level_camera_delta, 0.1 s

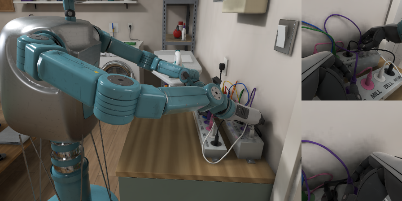R 329 353 676, 37 69 62, 86 -1 -50, 2, tips 18 34 106, 18 57 108, 6 44 64. L 225 382 775, -21 67 -71, -95 2 30, 2, tips 18 -34 106, 19 -57 108, 7 -44 65. Base. Camera 436, 0 37 93, 100 0 0

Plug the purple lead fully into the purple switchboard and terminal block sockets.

R500503500500500500499t500503499i501497498m500500500 L500502500500500500498t500497498i501504498m500500500
